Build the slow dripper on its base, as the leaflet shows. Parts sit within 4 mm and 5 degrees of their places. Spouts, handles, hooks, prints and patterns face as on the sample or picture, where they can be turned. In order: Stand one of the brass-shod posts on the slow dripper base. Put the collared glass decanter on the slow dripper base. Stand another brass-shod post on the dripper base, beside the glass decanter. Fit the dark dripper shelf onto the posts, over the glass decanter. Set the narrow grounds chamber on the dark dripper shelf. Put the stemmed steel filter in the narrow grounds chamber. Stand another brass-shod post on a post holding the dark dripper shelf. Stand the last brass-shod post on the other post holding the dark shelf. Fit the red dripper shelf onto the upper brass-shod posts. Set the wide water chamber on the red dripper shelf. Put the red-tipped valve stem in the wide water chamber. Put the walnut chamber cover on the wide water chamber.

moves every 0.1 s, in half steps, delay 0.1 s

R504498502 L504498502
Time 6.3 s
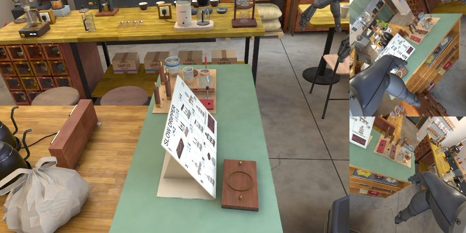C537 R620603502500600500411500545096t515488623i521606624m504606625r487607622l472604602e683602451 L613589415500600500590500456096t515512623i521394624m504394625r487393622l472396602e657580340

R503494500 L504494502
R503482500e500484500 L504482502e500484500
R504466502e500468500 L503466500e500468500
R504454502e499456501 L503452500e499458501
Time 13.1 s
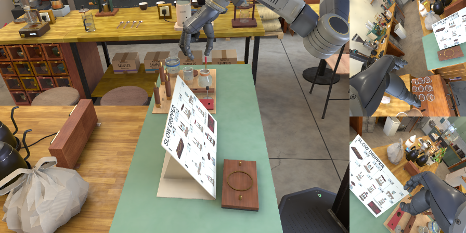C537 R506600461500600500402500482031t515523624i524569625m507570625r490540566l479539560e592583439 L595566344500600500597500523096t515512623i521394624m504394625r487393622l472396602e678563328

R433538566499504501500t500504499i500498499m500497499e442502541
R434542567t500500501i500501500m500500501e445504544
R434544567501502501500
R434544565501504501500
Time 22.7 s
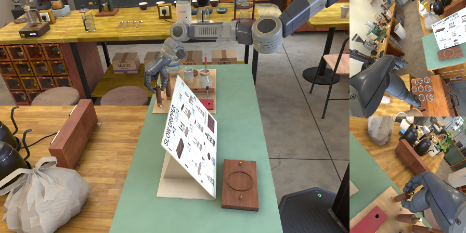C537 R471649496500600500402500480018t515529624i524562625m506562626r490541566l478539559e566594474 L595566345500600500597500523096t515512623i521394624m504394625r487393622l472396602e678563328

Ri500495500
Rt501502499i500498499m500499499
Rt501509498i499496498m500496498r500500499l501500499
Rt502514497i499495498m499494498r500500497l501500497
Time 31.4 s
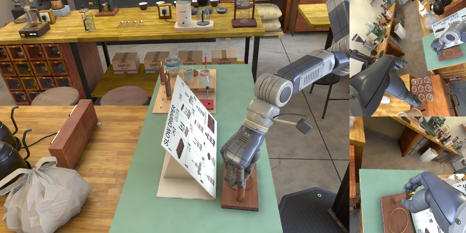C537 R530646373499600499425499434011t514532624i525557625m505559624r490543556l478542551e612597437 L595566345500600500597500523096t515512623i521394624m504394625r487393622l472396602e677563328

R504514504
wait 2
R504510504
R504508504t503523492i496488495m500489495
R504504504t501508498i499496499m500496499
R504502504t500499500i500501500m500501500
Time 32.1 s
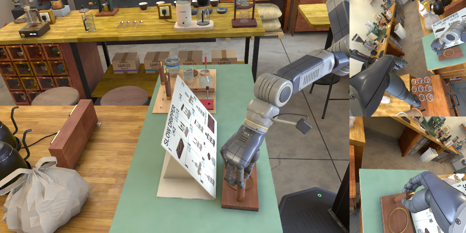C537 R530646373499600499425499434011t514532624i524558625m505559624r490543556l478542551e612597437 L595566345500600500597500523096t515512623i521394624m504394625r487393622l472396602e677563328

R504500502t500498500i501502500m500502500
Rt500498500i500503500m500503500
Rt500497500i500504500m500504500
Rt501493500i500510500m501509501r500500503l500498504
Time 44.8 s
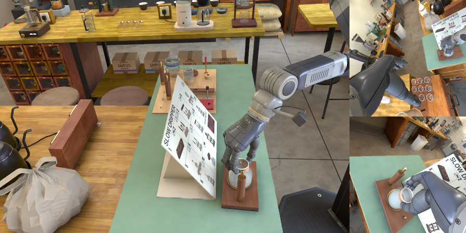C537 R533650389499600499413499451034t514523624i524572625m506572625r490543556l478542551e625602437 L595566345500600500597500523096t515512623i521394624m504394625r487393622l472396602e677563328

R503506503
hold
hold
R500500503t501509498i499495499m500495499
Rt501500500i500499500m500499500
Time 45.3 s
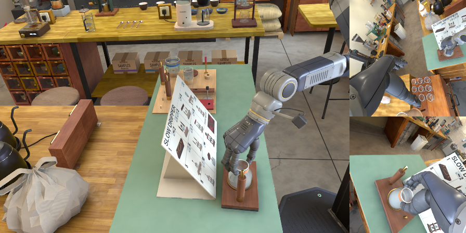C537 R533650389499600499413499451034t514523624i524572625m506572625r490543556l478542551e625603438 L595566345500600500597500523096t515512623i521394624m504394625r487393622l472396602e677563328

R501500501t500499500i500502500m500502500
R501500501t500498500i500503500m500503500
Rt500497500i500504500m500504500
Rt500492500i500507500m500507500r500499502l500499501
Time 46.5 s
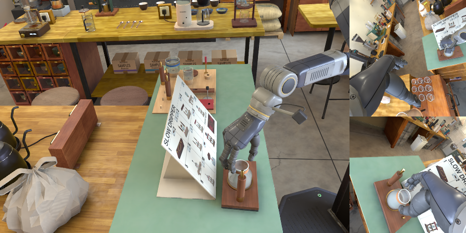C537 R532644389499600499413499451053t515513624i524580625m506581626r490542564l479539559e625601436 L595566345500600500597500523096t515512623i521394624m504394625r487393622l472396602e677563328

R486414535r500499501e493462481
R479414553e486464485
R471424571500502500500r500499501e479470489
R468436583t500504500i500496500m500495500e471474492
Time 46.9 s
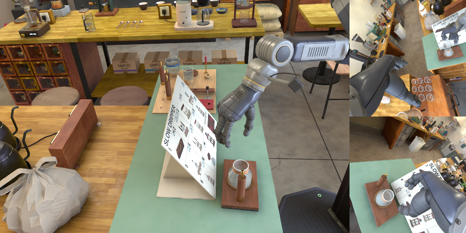C537 R528626400499600499412498452053t515513624i524580625m506581626r490540566l479539560e623593433 L595566345500600500597500523096t515512623i521394624m504394625r487393622l472396602e677562328

R463448589t500507500i500492500m500492500e463480496
R462456591i499497500m500497499e458480499
R460464595t500502500i499498500m500497500e450482503
R460470598t500504500i500495500m500495500e447482506
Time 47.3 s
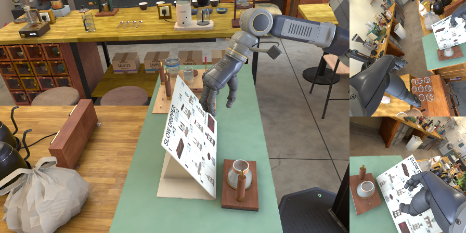C537 R519616419499600499412498452041t515519624i523575625m506575625r490540566l479539560e614589433 L595566345500600500597500523096t515512623i521394624m504394625r487393622l472396602e677562328

R460476598t500504500i500495500m500495500e443482510
R460478598500502500500t500504500i500496500e439484514
R459482599t500506499i500498500m500497499r500500499l500500499e436484519
R459486599t500502500i500499500m500499500r499500500l501500500e433484525
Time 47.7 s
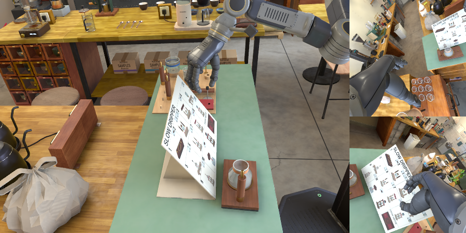C537 R510612440499600499412499453031t515524624i524570625m506570625r490540566l478539559e601585436 L595566345500600500597500523096t515512623i521394624m504394625r487393622l472396602e677563328

R459488599t500505499i500497500m500497500e430484530
R460490601t500499500i500501500m500501500r500500501l500500501e430486536
R459492602500502500500i500501500m500501500e429486542
R459494602e432488548
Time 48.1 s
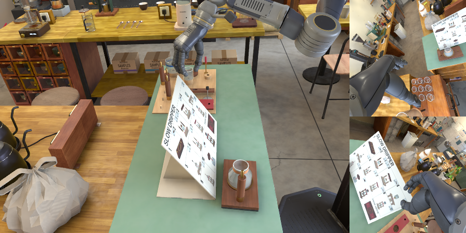C537 R501610459499600499412499453028t515526624i524569625m506569625r490540566l479539560e590583441 L595566345500600500597500523096t515512623i521394624m504394625r487393622l472396602e677563328

R460500601e431484555
R459502599500500500500
R459508599
R460514598
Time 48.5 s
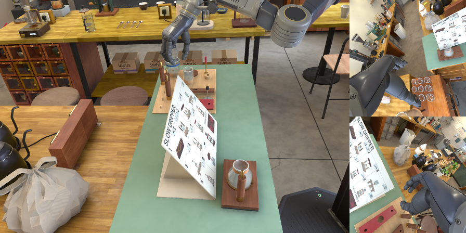C537 R491611483500600499412499453030t515525624i524570625m506569625r490540566l478539560e572580456 L595566345500600500597500523096t515512623i521394624m504394625r487393622l472396602e677563328

R462524597e451496571
R463534592500502500500e458496570
R469546578
R477560560
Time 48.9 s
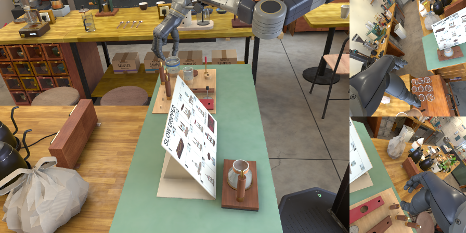C537 R483618503500600499411500454030t515525624i524570625m506569625r490540566l478539560e563580471 L595566345500600500597500523096t515512623i521394624m504394625r487393622l472396602e678563328

R486570538
R495570518
R501554507
R503534503
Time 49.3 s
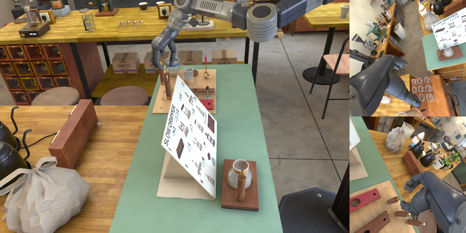C537 R480631508500600499411500454030t515525624i524570625m506569625r490540566l478539560e562585477 L595566345500600500597500523096t515512623i521394624m504394625r487393622l472396602e678563328

R503516500
R503508500
R501502501
hold
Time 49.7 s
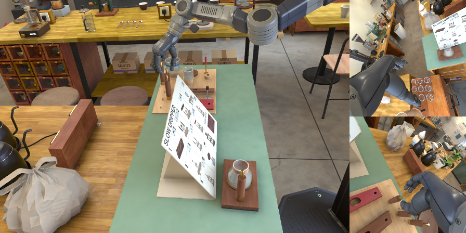C537 R480635508500600499411500454030t515525624i524570625m506569625r490540566l478539560e563588477 L595566345500600500597500523096t515512623i521394624m504394625r487393622l472396602e678563328

hold
R501514501501500501500
R501530501e503508500
R503546500
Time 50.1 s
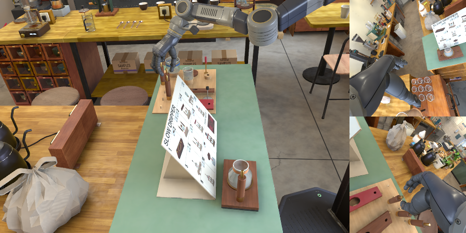C537 R480638508499600500411499454030t515525624i524570625m506569625r490540566l478539560e563589477 L595566345500600500597500523096t515512623i521394624m504394625r487393622l472396602e678563328

R503552503t500503500i500496500m500497500
R503548503t500504500i500495500m500496500
R503536503i500495500m500496500
R503520503t500503500i500495500m500496500
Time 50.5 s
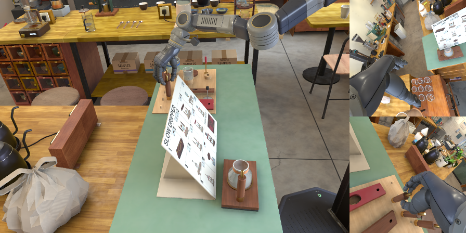C537 R480648508499600500411499454023t515527624i524566625m506566625r490540566l478539560e564592478 L595566345500600500597500523096t515512623i521394624m504394625r487393622l472396602e677563328

Rt500503500i500495500m500496500
R501498501t500503500i500495500m500496500
Rt500503500i500495500m500496500
Rt500499500i500500499m500495500
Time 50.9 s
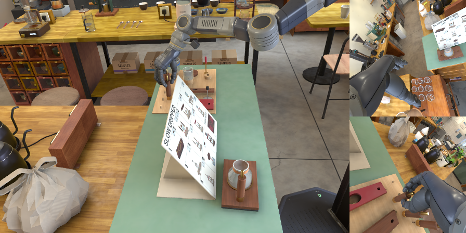C537 R480649508499600500411499454016t515530624i524560626m506561625r490540566l478539560e564593479 L595566345500600500597500523096t515512623i521394624m504394625r487393622l472396602e678563328

Rt500501500i500498499m501500500
Rt501509498i499495499m500498499r500500499l501500499
Rt501515496i499493498m500496497r500500497l501500497
Ri499493498m499495497
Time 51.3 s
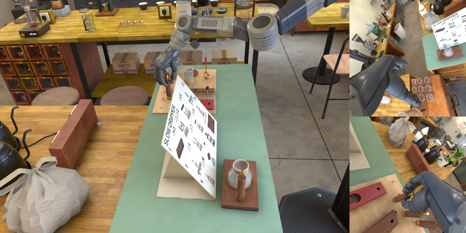C537 R480649508499600500411499454014t515531624i524559626m506561625r490540565l479539559e564593479 L595566345500600500597500523096t515512623i521394624m504394625r487393622l472396602e677563328

Rt501514496i499492497m499494497r500500497l501500497
Rr500500497l501501497
Rr500500497
R501496501t502515496i498492498m500493498r500500497l500500498
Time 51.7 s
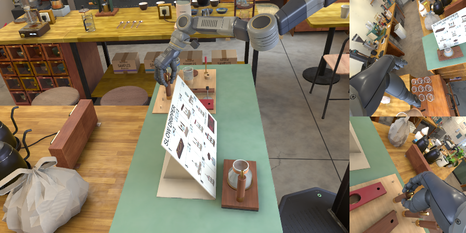C537 R480649508499600500411499454013t515531624i525558625m506560625r490540561l479540555e564593479 L595566345500600500597500523096t515512623i521394624m504394625r487393622l472396602e677563328

R501484501r500500497l500500498
R503466500t502515495l500500498
R506442497i498491497m500493497r500501498l500501498e493472487
R509420495t502516495
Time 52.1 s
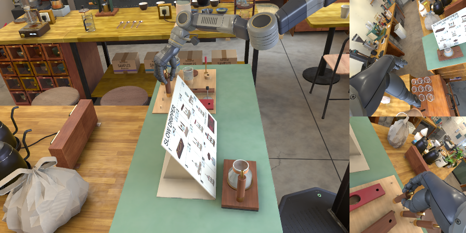C537 R480643507499600500411499454013t515532624i524558626m506560625r490540558l479540552e564590477 L595566345500600500597500523096t515512623i521394624m504394625r487393622l472396602e678563328

R520410481t502518494i498490496m500492496r500501498l500501499
R535412467500498500500r499501499l500501499
R548422449e522478441
R560438438500496497500r500502499l500501499e535486432
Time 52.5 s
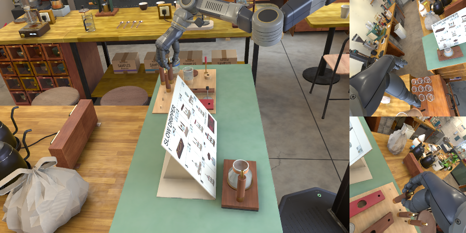C537 R487624500498600500412499453012t515532624i524558625m506560625r490541557l478541551e566585467 L595566345500600500597500523096t515512623i521394624m504394625r487393622l472396602e678563328

R567458428500496497500e546494426
R572474424500496500500
R574486422500496500500
R575492419499496499500
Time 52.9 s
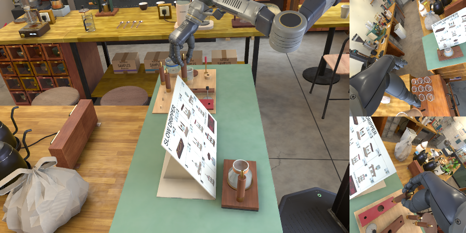C537 R502617484498600501413499451012t515532624i524558625m506560625r490543556l478542551e579586451 L595566345500600500597500523096t515512623i521394624m504394625r487393622l472396602e677563328

R569492416499496499500e574508441
R563492413500496497500e577506447
R559492411500496497500e578506454
R555494410500496500500e579508461
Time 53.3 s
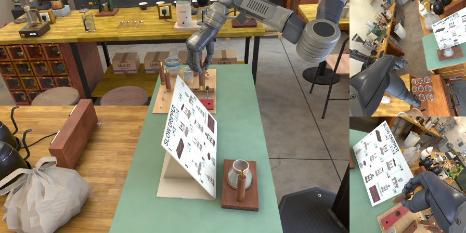C537 R516616464499600500414500448012t515532624i524558625m506560625r490543556l478542550e596588439 L595566345500600500597500523096t515512623i521394624m504394625r487393622l472396602e677563328

R549492407500496500500e579506467
R544492404500496500500t503518494i497490496e574504474
R538492401499496499500e569500479
R534494399499496499500e560500485
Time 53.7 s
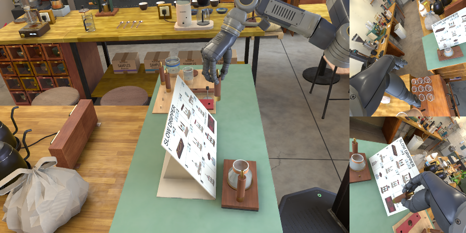C537 R525615442499600500416499446012t515531624i524558625m506560625r490543556l478542550e613589433 L595566345500600500597500523096t515512623i521394624m504394625r487393622l472396602e677563328

R530496398500496500500e554500490
R528500399500496500500e548500493
R525514402500496500500e541506497
R525530407500496500500e535516502
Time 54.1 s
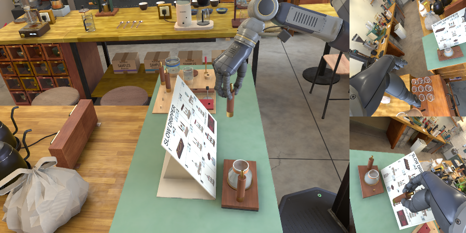C537 R531615422500600501417500444012t515531624i523558625m506560625r490543556l478542550e621589432 L595566345500600500597500523096t515512623i521394624m504394625r487393622l472396602e677562328

R521550423e531522507
R516564441499498501500e524528511
R511576465e517534515
R508578482e511536517
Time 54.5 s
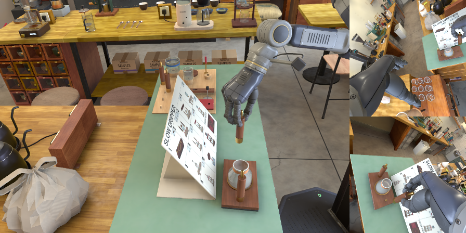C537 R535629405499600501418500442012t515531624i523558625m506560625r490543556l478542550e629596434 L595566345500600500597500523096t515512623i521394624m504394625r487393622l472396602e677562328

R506558495e507526513
R501534501
R501518504
R501508504
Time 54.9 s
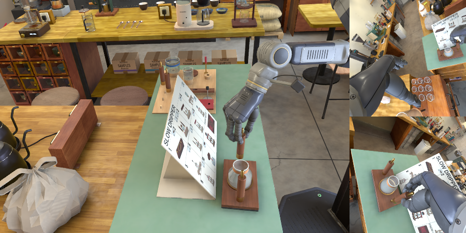C537 R535639404499600501418500442012t515531624i523558625m506560625r490543556l478542550e630600436 L595566345500600500597500523096t515512623i521394624m504394625r487393622l472396602e677562328

R501500501
hold
hold
R501502501
R503506497
